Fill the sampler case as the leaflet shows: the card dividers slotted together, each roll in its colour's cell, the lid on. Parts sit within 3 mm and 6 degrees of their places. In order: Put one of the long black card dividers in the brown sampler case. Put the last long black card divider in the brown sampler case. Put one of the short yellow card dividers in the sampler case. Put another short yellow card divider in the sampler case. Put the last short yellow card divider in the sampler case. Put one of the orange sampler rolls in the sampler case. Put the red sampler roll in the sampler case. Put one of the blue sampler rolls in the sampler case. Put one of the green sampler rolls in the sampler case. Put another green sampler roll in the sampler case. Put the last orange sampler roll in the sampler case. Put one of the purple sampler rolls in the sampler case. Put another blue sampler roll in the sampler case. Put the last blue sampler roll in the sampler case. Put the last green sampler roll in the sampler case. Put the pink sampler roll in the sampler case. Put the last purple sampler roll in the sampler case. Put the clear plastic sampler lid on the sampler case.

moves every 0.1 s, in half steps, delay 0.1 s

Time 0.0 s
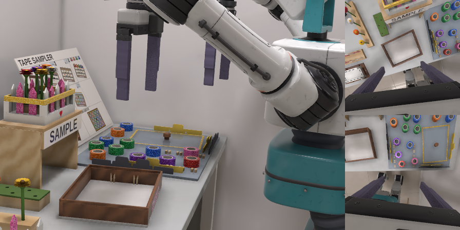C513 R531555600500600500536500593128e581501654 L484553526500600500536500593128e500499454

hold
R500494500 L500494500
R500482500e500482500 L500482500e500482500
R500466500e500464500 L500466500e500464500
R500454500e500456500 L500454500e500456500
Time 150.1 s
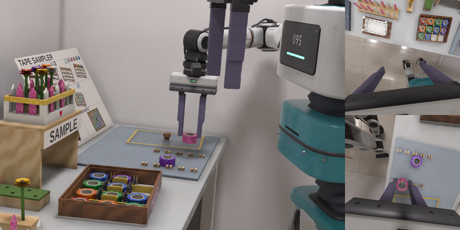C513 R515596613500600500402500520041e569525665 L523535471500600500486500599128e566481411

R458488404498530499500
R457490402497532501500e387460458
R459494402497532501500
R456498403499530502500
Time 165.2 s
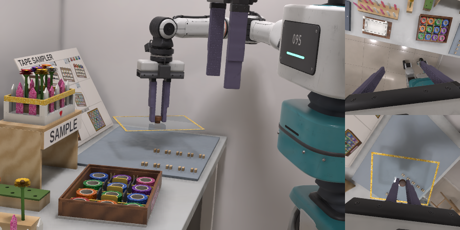C513 R492590622501600501592499538023e556520661 L522535471500600500486500599128e566481411

R479484395499464502500
R480488396500464500500
R480494396498464499500
R479500395498464499500
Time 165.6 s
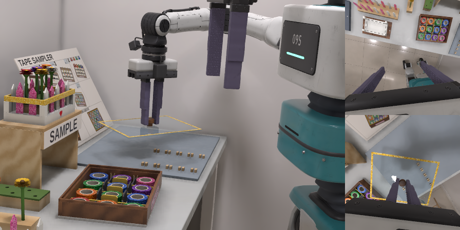C513 R488588599500600501578499562023e539513653 L522535471500600500486500599128e566481411

R479502395497466501500e425480439
R479506395499464502500e429480434
R479510395499464502500e434488432
R480514398500464500500e435496423
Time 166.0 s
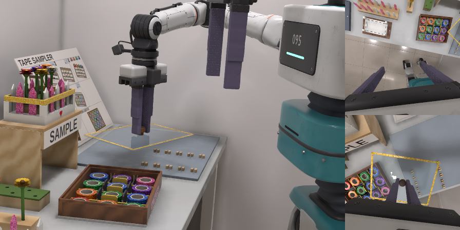C513 R483589576500600501559499581023e523510638 L522535471500600500486500599128e566481411

R480516398498464499500e441498419
R480520398497466501500
R480522398499466502500
R479522400499466502500
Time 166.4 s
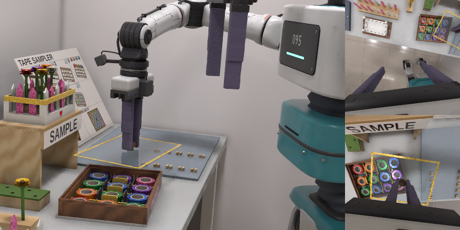C513 R478594554501600501535499594023e510511619 L522535471500600500486500599128e566481411

R480520402497466501500
R481518411497468501500e474514417
R486514432499476502500
R490510455499486502500
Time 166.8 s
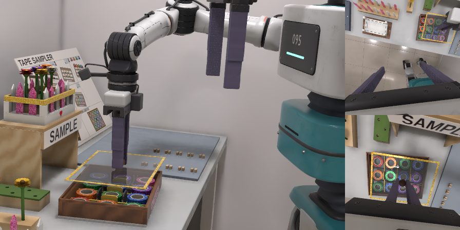C513 R475598535501600501513499599023e504514601 L522535471500600500486500599128e566481411

R493504478499494502500
hold
hold
hold
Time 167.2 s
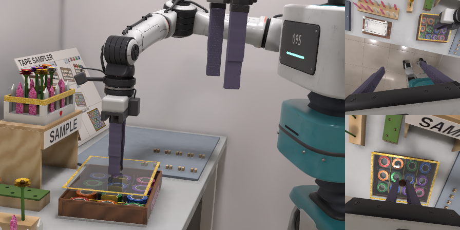C513 R474599532500600500510500600023e504515599 L522535471500600500486500599128e566481411

R505506504501500496500
R508512507503500493500
R504516506
R499514502
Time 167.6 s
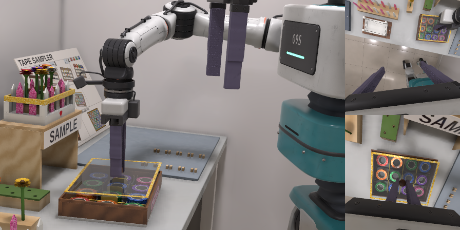C513 R475601533503600501510498599023e504517598 L522535471500600500486500599128e566481411

R498512499
R497506497
R496502494
R494502493
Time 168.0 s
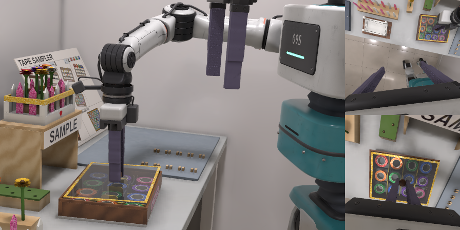C513 R474603532503600501510498600023e503518597 L522535471500600500486500599128e566481411

R495502496499500502500
R498504499499500504500
R501504503496500505500
R501504503
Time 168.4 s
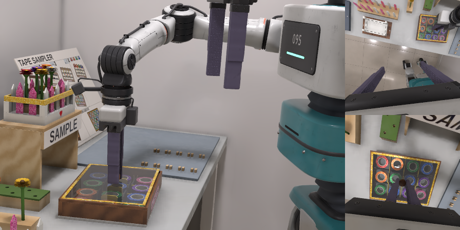C513 R474604532501600500510500599023e503518598 L522535471500600500486500599128e566481411

R501504503
R502504501500500500500
R502502501499500502500
R502502501
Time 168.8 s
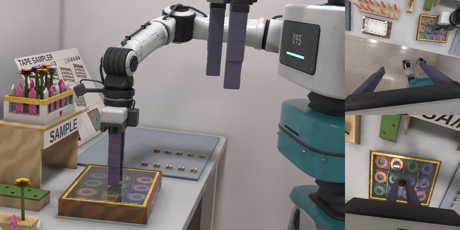C513 R474605532500600500510500599023e504518599 L522535471500600500486500599128e566481411

hold
hold
R502502501500500500516
hold
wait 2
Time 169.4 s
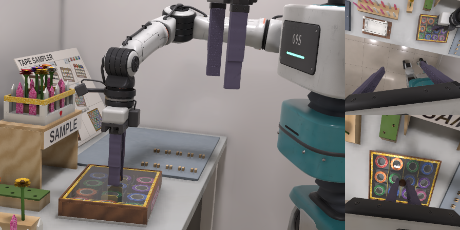C513 R474605532500600500510500599039e504519599 L522535471500600500486500599128e566481411

R498488499
R498464499
R506440502500500500540e505462508
R518426509500500500540
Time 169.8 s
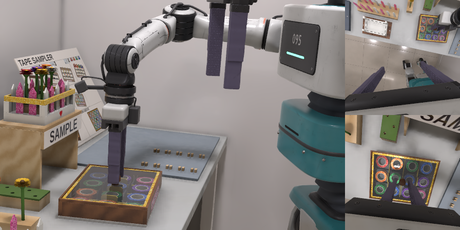C513 R474600532500600499510501599049e504514600 L522535471500600500486500599128e566482411

R533422519500500500520
R553426529
R564432534501500498500
R564436534
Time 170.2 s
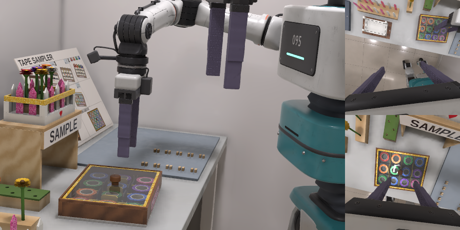C513 R483584537499600499510501599079e508506610 L522535471500600500486500599128e566482411

R555446530e522466538
R539462522
R524480511
R509492504
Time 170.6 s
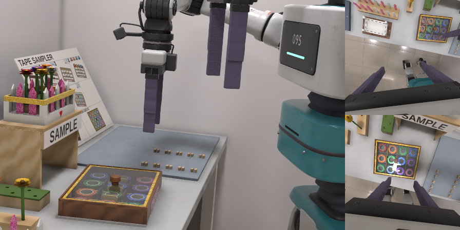C513 R493573543499600499510501599079e512500616 L523535471500600500486500599128e566481411

R502498501
hold
hold
hold
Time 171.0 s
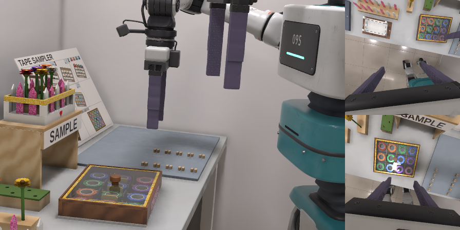C513 R494573543500600499510501599079e512500616 L522535471500600500486500599128e566481411

hold
hold
hold
hold
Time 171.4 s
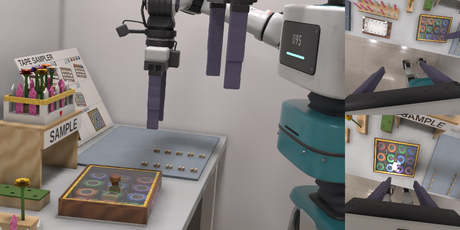C513 R494573543500600499510501599079e512500616 L522535471500600500486500599128e566481411

hold
hold
hold
hold
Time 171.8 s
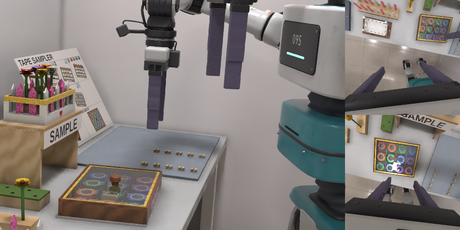C513 R494573543500600499510501599079e512500616 L522535471500600500486500599128e566481411

done
